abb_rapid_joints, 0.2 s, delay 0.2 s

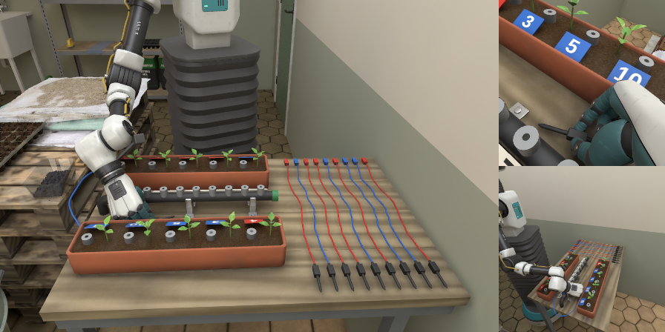R joints 15 25 72 52 -56 -4, 511 -338 15, -2 44 -90, 100 -6 -5, 0, tips 13 37 123, 16 58 125, 7 44 70, -10 40 62, -21 40 56. Torso joints 439. Base. Camera 1196 -376 586, -77 34 -53, 40 92 1
MoveAbsJ [15.4,25.2,72.2,52.1,-56.4,-3.6], vmax, fine, tool0;
g_MoveTo 0.0;
Set_thumb [12.9,37.3,122.7];
Set_index [16.0,58.4,125.0];
Set_middle [6.7,44.1,69.5];
Set_ring [-9.8,40.2,61.7];
Set_little [-20.9,40.1,55.7];
Set_torso [439.1];
Set_base [0.0,0.0,0.0];

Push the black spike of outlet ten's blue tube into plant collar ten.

MoveAbsJ [14.6,26.0,74.8,52.5,-57.3,-1.8], vmax, fine, tool0;
Set_thumb [19.3,61.7,112.3];
Set_index [21.1,31.4,111.6];
Set_middle [6.7,44.1,65.2];
Set_ring [-9.8,40.6,57.5];
Set_little [-21.2,40.5,52.7];
Set_base [-0.2,0.2,0.0];
